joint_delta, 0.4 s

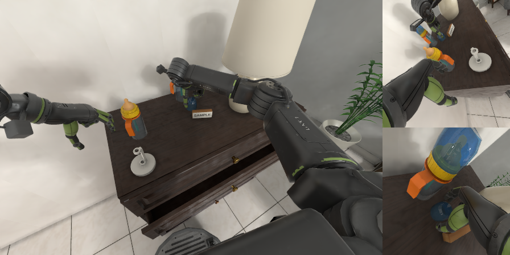R joints 84 23 -81 70 -134 97 -88, 634 -194 40, -1 0 -100, 65 -76 0, 70, tips 15 5 124, 24 89 125, 7 90 125, -10 41 66, -21 39 60. L joints 91 59 -79 112 99 -64 -7, 454 169 116, 1 0 -100, -51 86 0, 80, tips 15 1 124, 24 -94 126, 7 -94 125, -10 -40 66, -22 -39 60. Torso joints 409. Base. Camera 100 -24 457, 65 -21 -73, -30 -95 0

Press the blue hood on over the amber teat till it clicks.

R485502492503490484512485t500508500i500492500m500493500r500500500l499500500 L500500500500500500500501t500500500i500500500m500500500r500500500l500500500 B500500500
